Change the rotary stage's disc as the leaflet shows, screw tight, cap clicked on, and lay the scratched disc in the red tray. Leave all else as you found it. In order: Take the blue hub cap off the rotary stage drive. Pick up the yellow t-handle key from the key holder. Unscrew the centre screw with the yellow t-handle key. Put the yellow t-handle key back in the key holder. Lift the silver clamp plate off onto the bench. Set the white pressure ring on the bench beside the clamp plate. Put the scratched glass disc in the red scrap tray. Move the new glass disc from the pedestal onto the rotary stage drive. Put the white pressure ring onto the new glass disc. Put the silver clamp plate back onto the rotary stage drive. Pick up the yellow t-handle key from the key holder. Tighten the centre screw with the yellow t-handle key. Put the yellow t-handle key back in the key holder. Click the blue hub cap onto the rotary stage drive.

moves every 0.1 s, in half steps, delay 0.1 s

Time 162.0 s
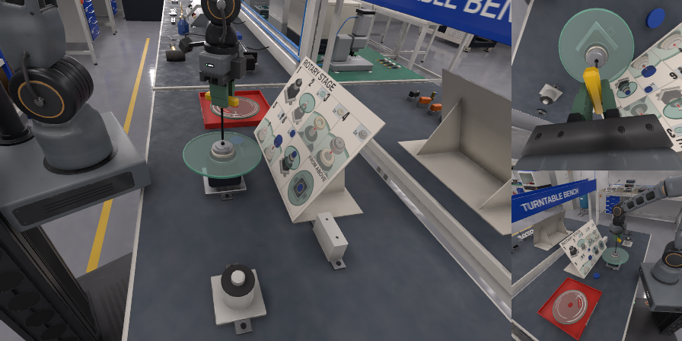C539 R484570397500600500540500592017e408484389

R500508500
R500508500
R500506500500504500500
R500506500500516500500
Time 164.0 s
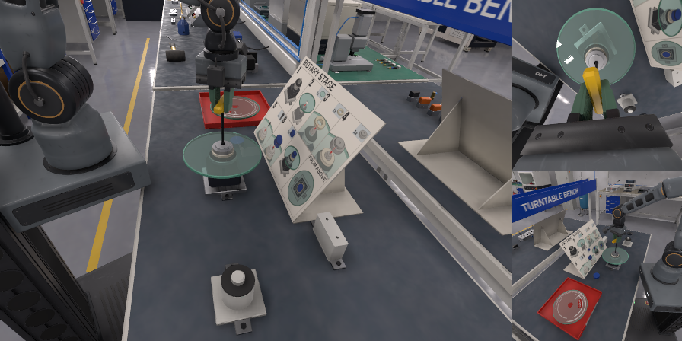C539 R484572396500600500598500479017e409484389

R500504500501530498500
R500504500500530500500
R500504500500530500500
R500504500500532500500
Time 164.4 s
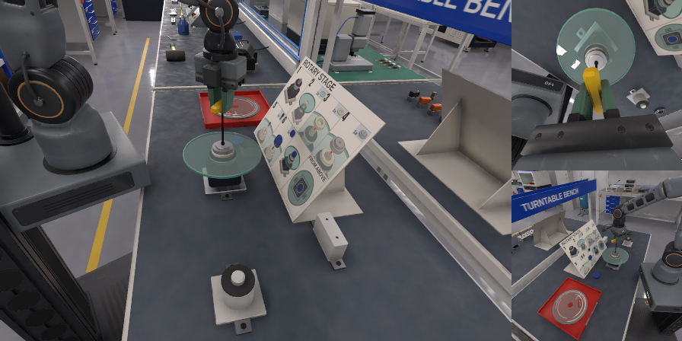C539 R484572396500600500592500460017e408484389

R500504500500532500500
R500500500500490500500
hold
hold
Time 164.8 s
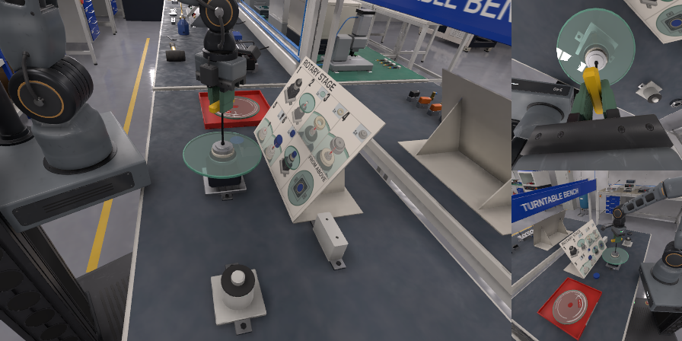C539 R483572396500600500587500451017e408484389

hold
hold
R502498501500486500500
R503494499499474502500
